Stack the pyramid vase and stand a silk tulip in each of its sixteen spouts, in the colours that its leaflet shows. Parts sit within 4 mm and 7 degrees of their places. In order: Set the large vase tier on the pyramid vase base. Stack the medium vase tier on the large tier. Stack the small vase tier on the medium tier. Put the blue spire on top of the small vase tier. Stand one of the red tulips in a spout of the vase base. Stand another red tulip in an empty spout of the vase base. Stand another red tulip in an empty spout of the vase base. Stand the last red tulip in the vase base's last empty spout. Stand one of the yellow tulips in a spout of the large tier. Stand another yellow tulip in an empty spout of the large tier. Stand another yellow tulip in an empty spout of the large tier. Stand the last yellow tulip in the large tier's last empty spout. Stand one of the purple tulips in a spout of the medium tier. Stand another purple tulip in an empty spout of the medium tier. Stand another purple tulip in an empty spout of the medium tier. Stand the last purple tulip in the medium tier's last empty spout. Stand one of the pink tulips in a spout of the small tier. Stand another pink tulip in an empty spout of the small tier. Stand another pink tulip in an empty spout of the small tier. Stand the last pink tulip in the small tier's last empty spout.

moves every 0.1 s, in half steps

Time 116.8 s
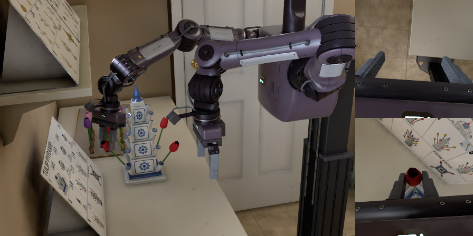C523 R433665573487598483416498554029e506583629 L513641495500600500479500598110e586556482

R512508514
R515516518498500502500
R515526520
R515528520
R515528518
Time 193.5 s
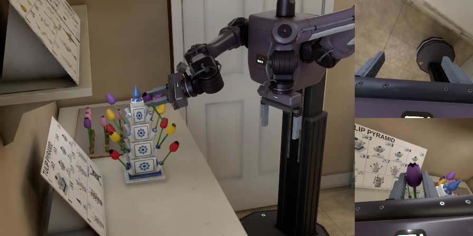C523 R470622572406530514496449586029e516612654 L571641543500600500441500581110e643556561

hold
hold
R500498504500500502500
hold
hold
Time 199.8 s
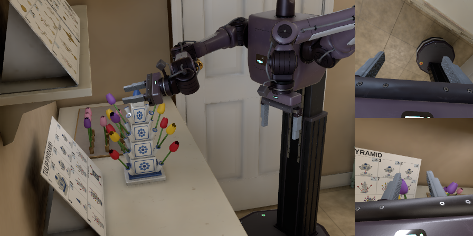C523 R449618586402518508501465594047e502612671 L571641543500600500441500581110e643556561

R457382537461500527500
R443398544461496525500
R431426546465488519500
R426458550472476509500
R424490556480462499500
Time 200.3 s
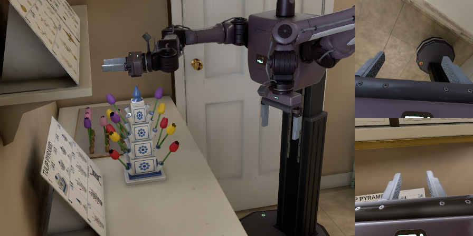C523 R431598598400502491491497600047e492599689 L571641543500600500441500581110e643556561

R426522562490452490500e476496641
R436544566500448488500
R448558566506448488500
R458564565510448488500
R466570565514450488500
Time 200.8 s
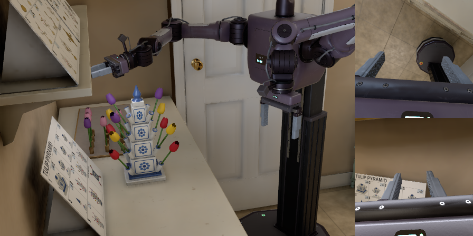C523 R415612616416515447446499584047e490598728 L571641543500600500441500581110e643556561

R474570567516452490500
R478570571516454492500
R482570575516454492500
R488570578518454491500
R492566580518454491500
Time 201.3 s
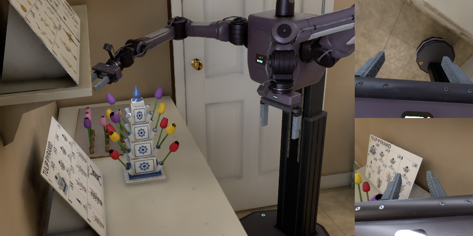C523 R410632636448531420415494553047e497600746 L571641543500600500441500581110e643556561

R496562580518456491500
R502556574516462492500
R504540560512470494500
R505528544508478496500
R505514526506486498500
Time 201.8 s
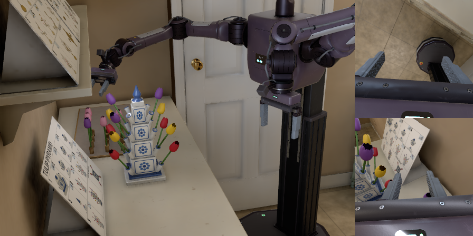C523 R409644653475543413404495526047e498600748 L571641543500600500441500581110e643556561

R504506512
R504500504
hold
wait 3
R504498498
R504498494
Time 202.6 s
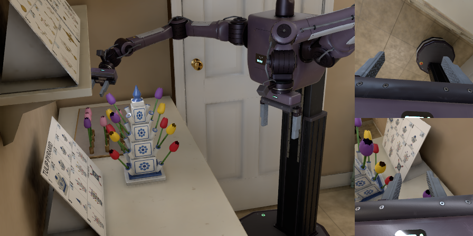C523 R410645654476544413403495525047e498600748 L571641543500600500441500581110e643556561

R504496494500498500500
R504496498
hold
hold
hold
B504502500
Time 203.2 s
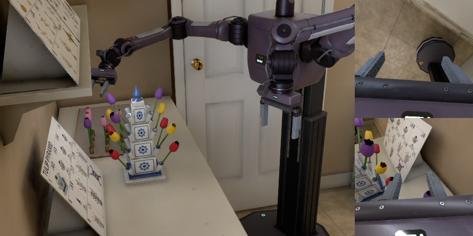C523 R410644653477544413403495524047e498600747 L571641543500600500441500581110e643556561

B513505501
B524510502
B533513503
B539516503
R502500496 B541517503
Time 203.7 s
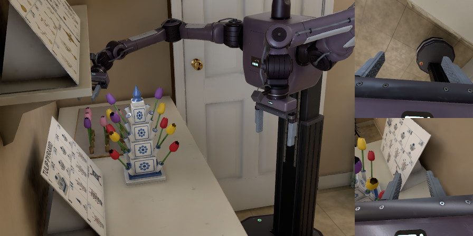C523 R402645638477544413403495523047e489600733 L564641530500600500440500580110e635556548

B539516502
B534514502
B527511502
B517507501
B507502501
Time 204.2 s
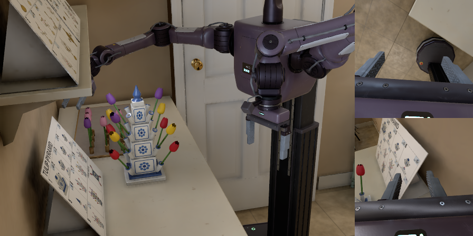C523 R393645621478544413403495522047e479600717 L555641514500600500440500580110e628556533

hold
hold
hold
hold
hold
